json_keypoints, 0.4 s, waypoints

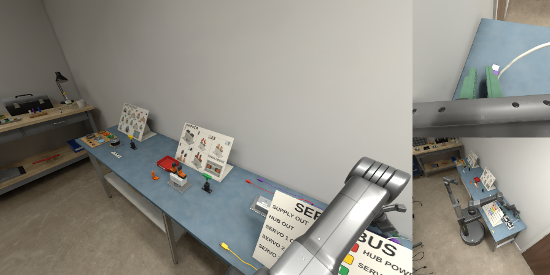R 712 -411 38, 23 -73 -64, -95 -30 1, 14. Base. Camera -93 50 755, 71 50 -50, 58 -82 0
{"arm": {"points": [684.3, -323.3, 114.2, 728.0, -406.3, 37.5, 696.0, -416.5, 37.7]}, "base": [0.0, 0.0, 0.000]}

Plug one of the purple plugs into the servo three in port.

{"arm": {"points": [684.7, -319.4, 100.7, 724.4, -413.0, 32.5, 676.4, -420.8, 32.6]}, "base": [0.0, 0.1, 0.000]}
